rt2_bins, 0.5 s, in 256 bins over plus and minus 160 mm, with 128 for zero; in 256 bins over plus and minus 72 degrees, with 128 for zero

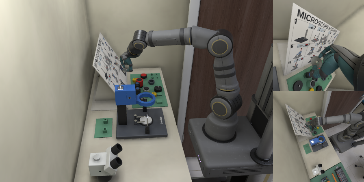R 467 -247 1028, 0 -1 -100, 49 -87 1, 19, tips 14 17 91, 14 59 92, 5 38 53. Base. Camera 468 766 1597, -4 -82 -57, -100 6 -2

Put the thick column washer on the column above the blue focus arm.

0 145 228 160 128 128 128 243 128 128 128 128 128 128 128 128 128 128 128 128
